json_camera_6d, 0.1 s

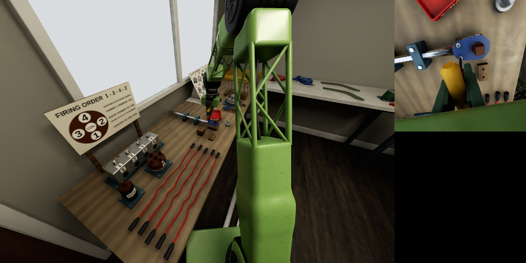R 84 -108 906, 0 77 64, 92 25 -30, 17. Base. Head -4 40. Camera 605, 0 -77 -64
{"arm": {"position": [0.084, -0.108, 0.906], "rotation": [0.389, -0.589, 0.709, 0.921, 0.247, -0.301], "gripper": 0.017}, "base": [0.000, 0.000, 0.000], "head": [-0.072, 0.693]}

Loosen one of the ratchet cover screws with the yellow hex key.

{"arm": {"position": [0.084, -0.107, 0.907], "rotation": [0.069, -0.638, 0.767, 0.998, 0.043, -0.054], "gripper": 0.000}, "base": [0.000, 0.000, 0.000], "head": [-0.072, 0.693]}
